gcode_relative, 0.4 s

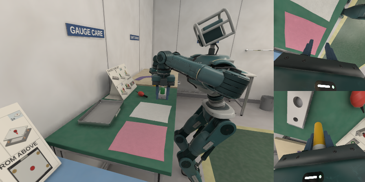R 411 -301 984, 9 -16 -98, 87 49 0, 30. L 360 331 1051, 1 -1 -100, -100 0 -1, 41. Base. Camera 398 1014 1324, 14 -93 -33, -99 -14 -1

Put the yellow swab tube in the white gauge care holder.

T1 G91 G1 X-65.6 Y36.4 Z-6.3 A0.4 B-0.1 C-0.4 S0.4
